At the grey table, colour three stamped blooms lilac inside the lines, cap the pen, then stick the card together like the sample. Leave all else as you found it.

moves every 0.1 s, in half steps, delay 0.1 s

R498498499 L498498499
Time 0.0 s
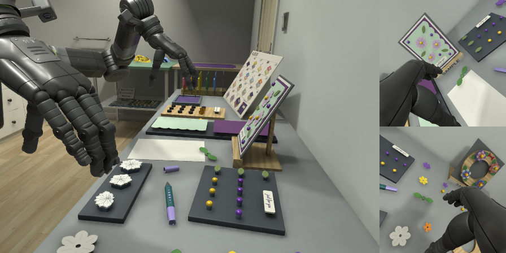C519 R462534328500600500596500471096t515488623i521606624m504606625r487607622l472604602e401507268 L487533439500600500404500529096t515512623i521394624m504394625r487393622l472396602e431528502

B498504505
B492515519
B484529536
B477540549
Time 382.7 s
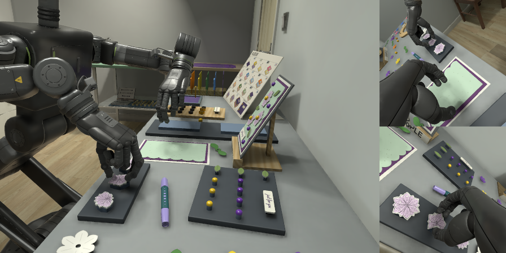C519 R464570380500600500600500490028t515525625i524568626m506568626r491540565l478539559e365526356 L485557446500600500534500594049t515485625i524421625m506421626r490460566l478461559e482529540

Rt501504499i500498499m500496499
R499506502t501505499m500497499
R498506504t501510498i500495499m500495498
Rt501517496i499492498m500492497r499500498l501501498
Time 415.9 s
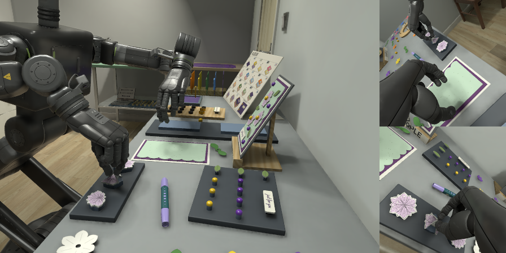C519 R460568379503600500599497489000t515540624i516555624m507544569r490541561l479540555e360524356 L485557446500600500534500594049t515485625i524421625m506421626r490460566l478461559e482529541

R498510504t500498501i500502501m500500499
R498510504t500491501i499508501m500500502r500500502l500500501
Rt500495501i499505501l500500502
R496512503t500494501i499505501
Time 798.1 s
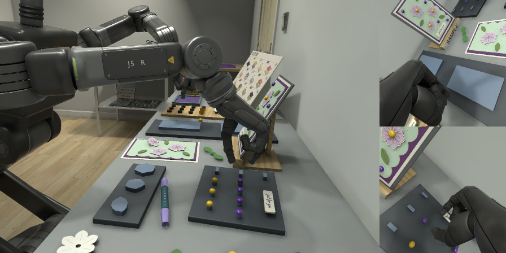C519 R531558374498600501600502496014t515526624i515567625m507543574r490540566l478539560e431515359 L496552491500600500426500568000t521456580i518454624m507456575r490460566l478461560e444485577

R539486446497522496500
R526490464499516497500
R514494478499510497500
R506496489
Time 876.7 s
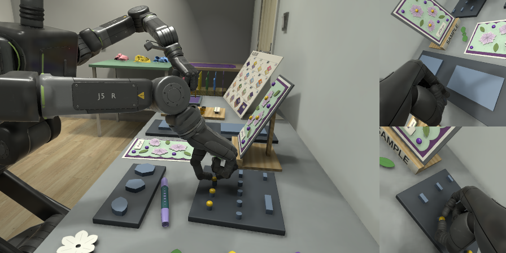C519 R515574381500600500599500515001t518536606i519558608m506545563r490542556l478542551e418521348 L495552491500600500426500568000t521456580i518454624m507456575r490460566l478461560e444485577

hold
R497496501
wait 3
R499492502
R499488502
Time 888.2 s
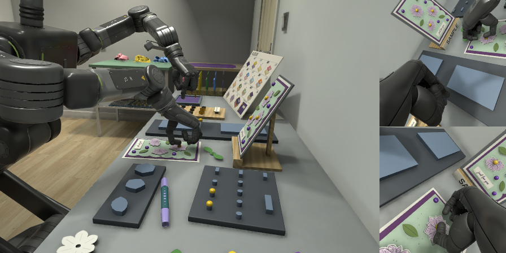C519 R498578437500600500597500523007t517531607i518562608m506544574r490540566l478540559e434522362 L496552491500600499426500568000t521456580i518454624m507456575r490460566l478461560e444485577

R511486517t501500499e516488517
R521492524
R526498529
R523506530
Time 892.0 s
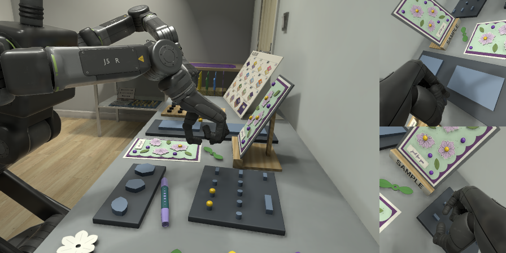C519 R510561392500600500599500511007t518531606i518562608m506544574r490540566l478540559e418515348 L495552491500600499426500568000t521456580i518454624m507456575r490460566l478461560e444485577

R508502403500508500500
R506504415498506499500
R504502435498504499500
R502502456
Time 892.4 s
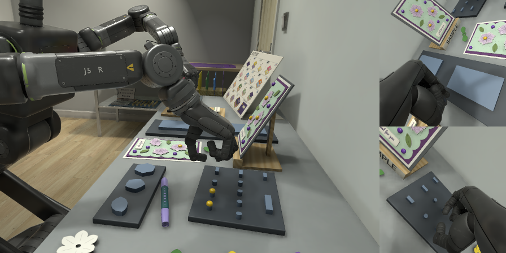C519 R512562374500600500600500507007t518531606i518562608m506544574r490540566l478540559e414517345 L496552491500600500426500568000t521456580i518454624m507456575r490460566l478461560e444485577

R500502473500502500500e495496497
R500500487
hold
hold
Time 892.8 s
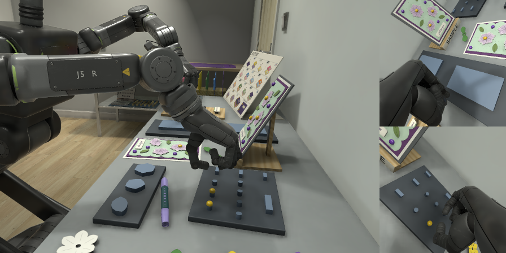C519 R513563370500600500600500506007t518531606i518562608m506544574r490540566l478540559e413516345 L496552491500600500426500568000t521456580i518454624m507456575r490460566l478461560e444485577

R496496503
hold
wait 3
R498498504
hold
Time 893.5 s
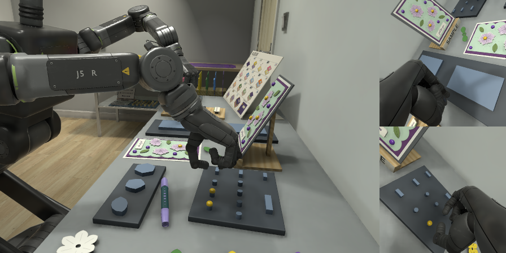C519 R512562370500600500600500506007t518531606i518562608m506544574r490540566l478540559e413516345 L496552491500600500426500568000t521456580i518454624m507456575r490460566l478461560e444485577

hold
hold
R499504502
R499512502
R499524502
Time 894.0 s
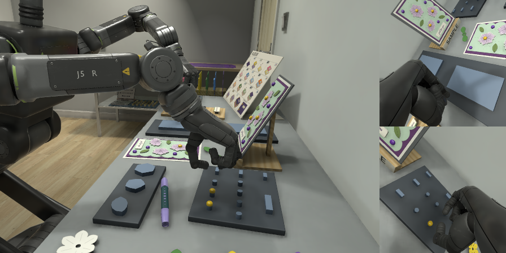C519 R512563370500600500600500506007t518531606i518562608m506544574r490540566l478540559e413517345 L495552491500600500426500568000t521456580i518454624m507456575r490460566l478461560e444485577

R499534502
R497540501
R497538501
R497530501
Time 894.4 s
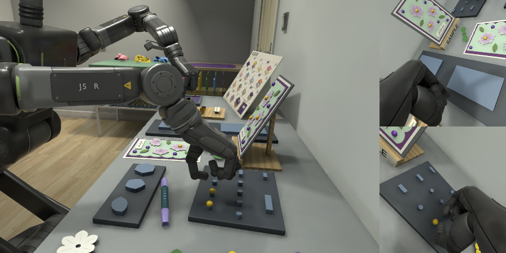C519 R512572370500600500600500506007t518531606i518562608m506544574r490540566l478540559e413520345 L496552491500600500426500568000t521456580i518454624m507456575r490460566l478461560e444485577

R500520500
R499510502
R499504502
hold
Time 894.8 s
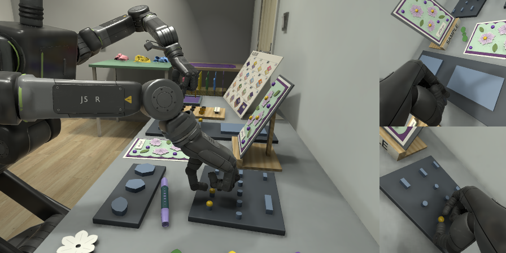C519 R513575370500600500600500506007t518531606i518562608m506544574r490540566l478540559e413521345 L496552491500600500426500568000t521456580i518454624m507456575r490460566l478461560e444485577

hold
Rt499503500i500497500
Rt500505500i501495500
hold
Rt500503500i500495500
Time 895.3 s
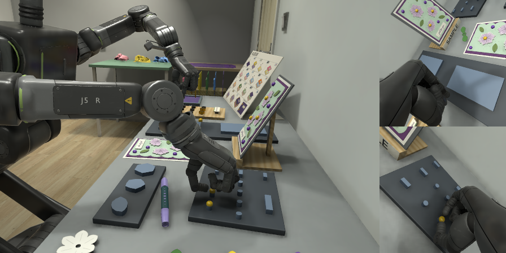C519 R513575370500600500600500506001t518535606i519559608m506544574r490540566l478540559e413521345 L496552491500600500426500568000t521456580i518454624m507456575r490460566l478461560e444485577

Rt500502500i500497500
R497498501i500500499
Rt500498499i500498498
Rt500501498i501495497m500500498r500500499l501500499
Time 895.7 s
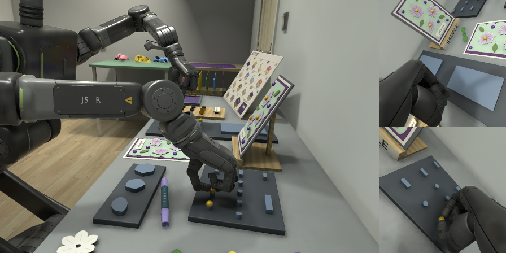C519 R513575370500600500600500506000t518536607i518558608m506544574r490540566l478540559e413521345 L496552491500600500426500568000t521456580i518454624m507456575r490460566l478461560e444485577

Rt500503497i501493497m500500497r500500497l501500497
Rm500500497
Rt501506497i501494498m500500497r500500497
Rt501507497m500500497r500500497l500500498
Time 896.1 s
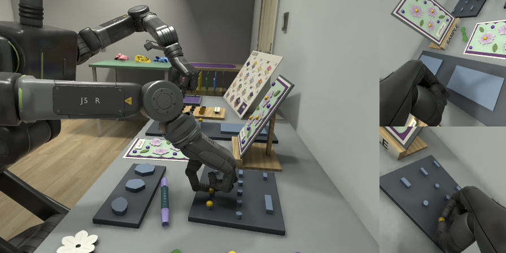C519 R513575370500600500600500506001t517534606i519556608m506544571r490540563l479540557e413521345 L495552491500600500426500568000t521456580i518454624m507456575r490460566l478461560e444485577

Rm500500497l500500498
Ri501494497m500500497r500500497l500500498
Rm500500497r500501497l500501498
hold
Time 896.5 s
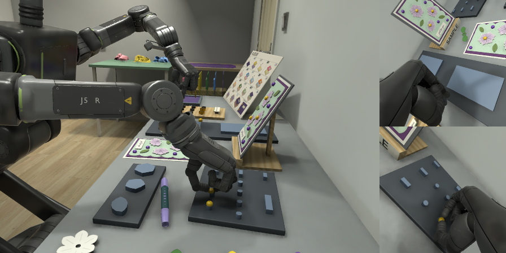C519 R513575370500600500600500506001t518534606i519556608m506544567r490540560l479540554e413521345 L495552491500600500426500568000t521456580i518454624m507456575r490460566l478461560e444485577

Rm500500497r500501498l500501498
hold
Rm500501498r500501498l500501498
hold
hold
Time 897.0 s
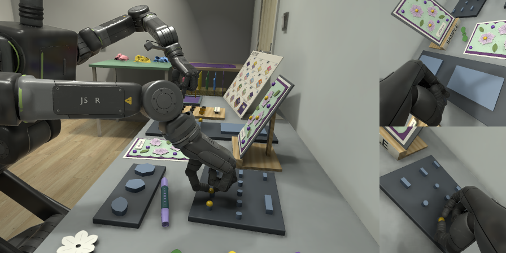C519 R513575370500600500600500506001t518534606i519556608m506545563r490542556l478542551e413521345 L495552491500600500426500568000t521456580i518454624m507456575r490460566l478461560e444485577

R499496502m500501499r499501499
R499492502
R499484502
R496474503
R492466512
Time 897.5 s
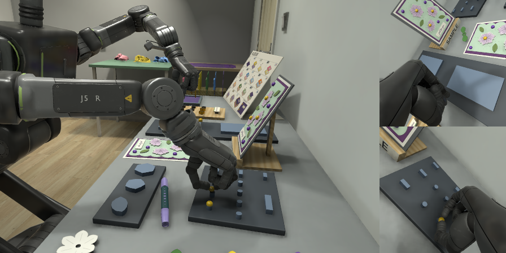C519 R513573370500600500600500506001t518534606i519556608m506545563r490542556l478542551e413520345 L496552491500600500426500568000t521456580i518454624m507456575r490460566l478461560e444485577

R486462522500498500500
R477460540500494500500
R468460558500492500500e491480495
R458468577500490500500e495480497
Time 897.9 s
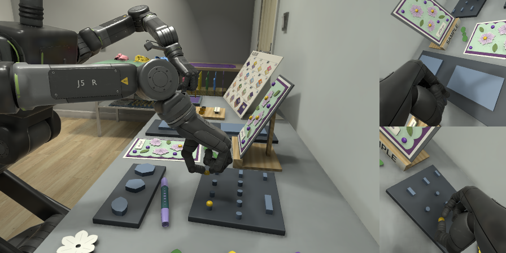C519 R508565379500600500599499510001t518534606i519556608m506545563r490542556l478542551e412517344 L495552491500600500426500568000t521456580i518454624m507456575r490460566l478461560e444485577

R450476591500488500500
R446486600499488502500
R446490600499488502500
R446498600500486500500
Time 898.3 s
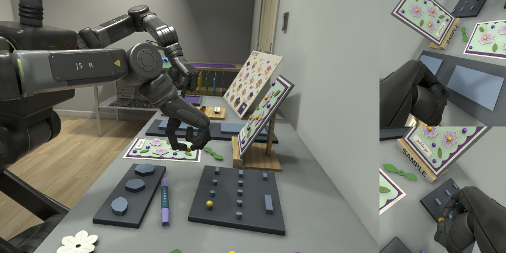C519 R498562397500600500598500517001t518534606i519556608m506545563r490542556l478542551e412516344 L495552491500600500426500568000t521456580i518454624m507456575r490460566l478461560e444485577

R446504600502486501500
R447510599502486501500e525498513
R449514595500488500500
R455516583500490500500
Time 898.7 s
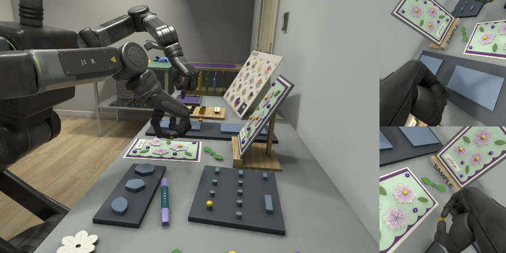C519 R488564417500600500596500527001t518534606i519556608m506545563r490542556l478542551e416516347 L495552491500600500426500568000t521456580i518454624m507456575r490460566l478461560e445485577

R461514567500492500500
R472510546500494500500
R483508529500494500500
R493502514
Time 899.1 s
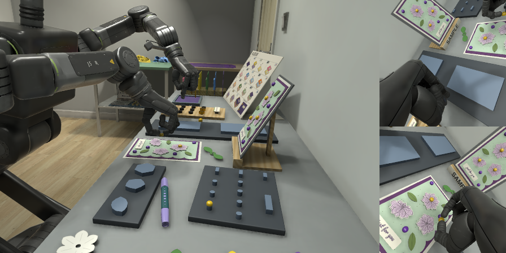C519 R482567427500600499595500531001t518534606i519556608m506545563r490542556l478542551e421517349 L495552491500600499426500568000t521456580i518454624m507456575r490460566l478461560e444485577

hold
R497498501
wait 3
R500504500
R500514500
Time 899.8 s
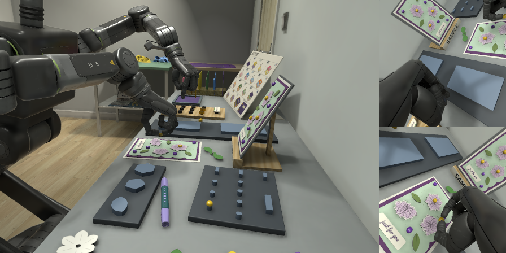C519 R482567428500600500595500532001t518534606i519556608m506545563r490542556l478542551e421518350 L496552491500600499426500568000t521456580i518454624m507456575r490460566l478461560e444485577

R498528499
R498538499
R498540499
R497534501
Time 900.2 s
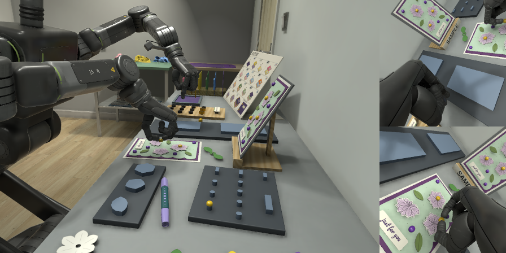C519 R482574428500600500595500532001t518534606i519556608m506545563r490542556l478542551e421521350 L496552491500600499426500568000t521456580i518454624m507456575r490460566l478461560e444485577

R497526501e501508503
R500518500
R500510500
R498506499
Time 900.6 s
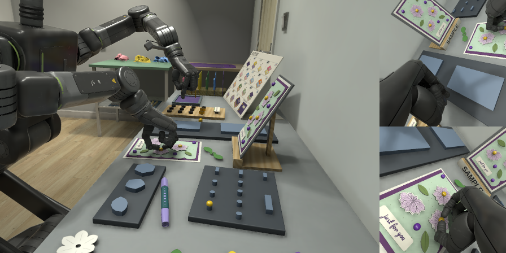C519 R482579428500600500595500532001t518534606i519556608m506545563r490542556l478542551e421523350 L495552491500600499426500568000t521456580i518454624m507456575r490460566l478461560e444485577

Rt501506498i501493496r500501500
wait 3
Rt501504498i501495497
R497500501t500502499i500498499
R497498501t500499500i500501500
Rt500498500i500502500
R498496499t500497500i500503500
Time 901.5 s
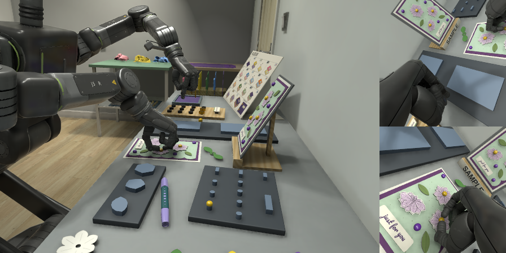C519 R482579428500600500595500532002t518534606i519556608m506545563r490543556l478542551e421523350 L496552491500600499426500568000t521456580i518454624m507456575r490460566l478461560e445485577

R498496499t500497500i499505500m500499503r500499502l500499501
Rt500499500m500499506r500500504l500500503
Rt500501500r500499504l500499503
Rm500500506r500498507l501498506
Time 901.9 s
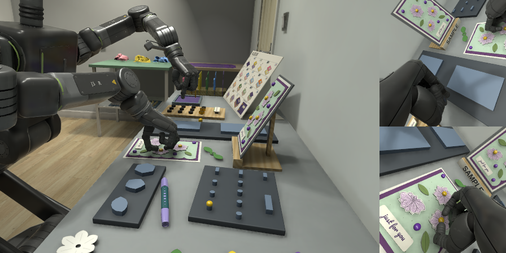C519 R482579428500600500595500532007t518531606i518561608m506544567r490542559l478541553e421523350 L495552491500600499426500568000t521456580i518454624m507456575r490460566l478461560e444485577

Rm500499505
Rm500499505l500500503
Rr500500502l500500502
Rm500500502
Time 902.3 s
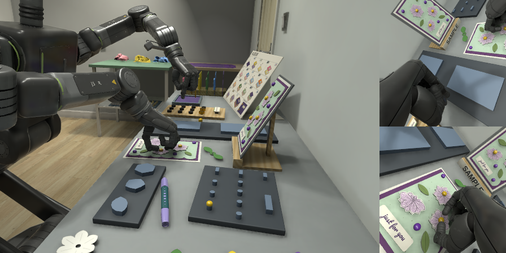C519 R482579428500600500595500532005t518532606i518562608m506543573r490540565l478540558e421523350 L496552491500600499426500568000t521456580i518454624m507456575r490460566l478461560e444485577

Rr500500501
Rr500500501
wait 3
R497496501
R496494500
R496492500
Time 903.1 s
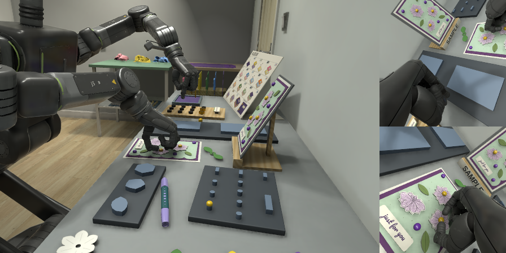C519 R482579428500600500595500532005t518532606i518562608m506543574r490540566l478539559e421523350 L496552491500600499426500568000t521456580i518454624m507456575r490460566l478461560e444485577

R498490499
R502490501
R505492503
R509494505
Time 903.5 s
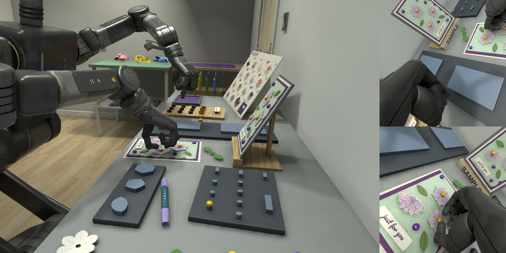C519 R482577428500600500595500532005t518532606i518562608m506543574r490540566l478539559e421522350 L495552491500600499426500568000t521456580i518454624m507456575r490460566l478461560e444485577

R510494503
R510498503
R507500504
R503504504
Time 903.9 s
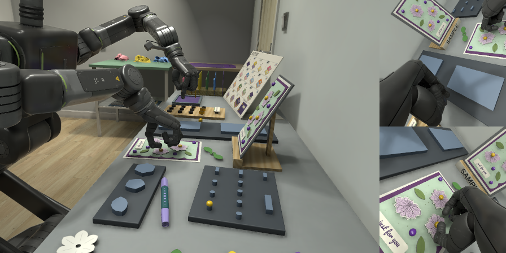C519 R484577428500600500595500532005t518532606i518562608m506543574r490540566l478539559e423522351 L496552491500600499426500568000t521456580i518454624m507456575r490460566l478461560e444485577

R499504502
R498504499
R498502499
R498500499
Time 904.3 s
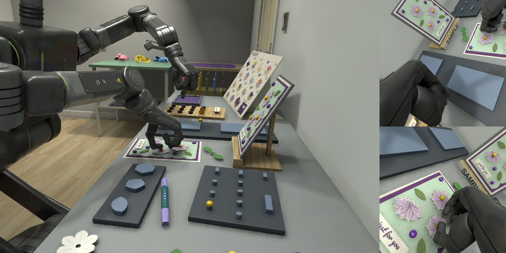C519 R484578429500600500595500532005t518533606i518562608m506543574r490540566l478539559e423523351 L495552491500600499426500568000t521456580i518454624m507456575r490460566l478461560e444485577

R500494500
R500482496
R503468490500502500500
R507458477500504500500t500499500i500501500
R512454459500504500500
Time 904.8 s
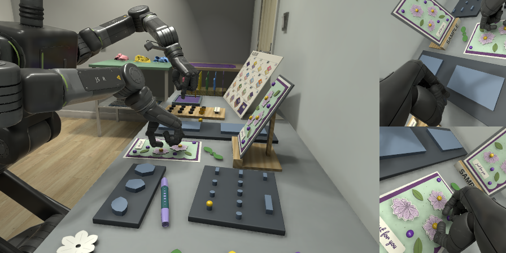C519 R485574427500600500595500531005t518532606i518562608m506543574r490540566l478539559e422520350 L496552491500600499426500568000t521456580i518454624m507456575r490460566l478461560e444485577

R521456437500506500500e469474477
R529460418500508500500
R534466405500512500500
R535470397500512500500
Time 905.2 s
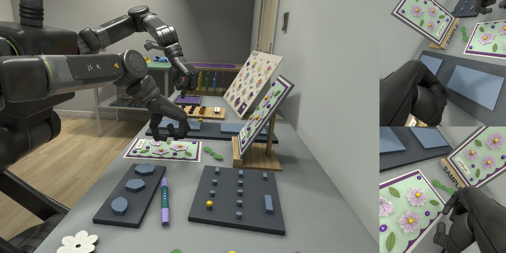C519 R490566413500600500596500526006t518532606i518563608m506543574r490540566l478539559e415516346 L496552491500600499426500568000t521456580i518454624m507456575r490460566l478461560e444485577

R536476395500512500500
R536482395500512500500
R536488395500512500500e479494489
R536492395500510500500e488494494
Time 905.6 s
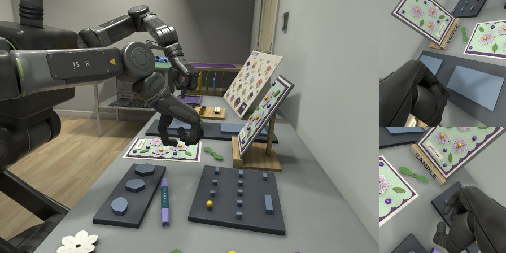C519 R498562392500600500598500518006t518532606i518563608m506543574r490540566l478539559e409516342 L495552491500600499426500568000t521456580i518454624m507456575r490460566l478461560e444485577

R537494398498510499500e495498497
R536498399498512499500
R532502408498512499500
R527504422500510500500
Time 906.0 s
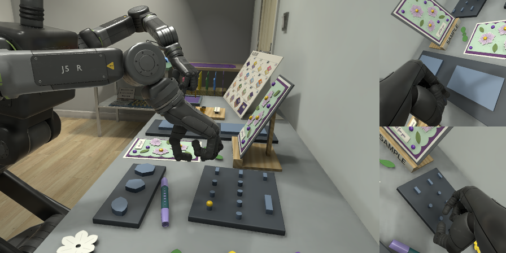C519 R507562369499600500600501509006t518532606i518563608m506543574r490540566l478539559e408516342 L495552491500600499426500568000t521456580i518454624m507456575r490460566l478461560e444485577

R520502443501506498500
R513502462
R506500480498502499500
hold
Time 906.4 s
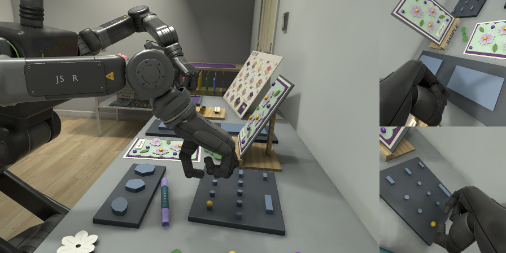C519 R510563360500600501600500507006t518532606i518563608m506543574r490540566l478539559e409517343 L496552491500600500426500568000t521456580i518454624m507456575r490460566l478461560e444485577

R498496499
hold
hold
R499504502
R499512502
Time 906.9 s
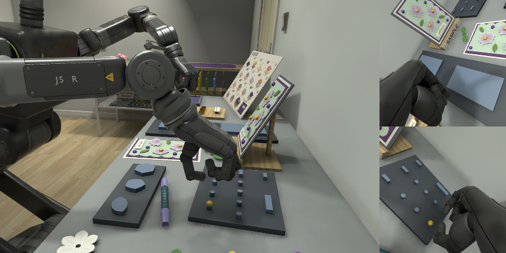C519 R510563359500600500600500506006t518532606i518563608m506543574r490540566l478539559e409517342 L495552491500600500426500568000t521456580i518454624m507456575r490460566l478461560e444485577

R499524502
R499534502
R499540502
R499536502
